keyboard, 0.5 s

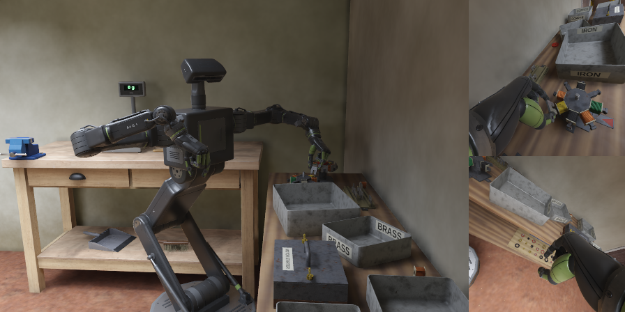R -129 347 1348, -1 100 1, 98 1 -21, 13, tips 15 27 124, 15 67 126, 7 43 74, -10 40 66, -21 39 60. L 353 442 1794, -28 93 -23, -63 0 78, 15, tips 14 -26 124, 15 -68 125, 7 -45 62, -10 -43 56, -22 -42 51. Base. Camera 562, 0 21 98, 100 2 0

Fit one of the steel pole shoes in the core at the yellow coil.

R> x1 L> a1 f8 s2 q1 j1 x15
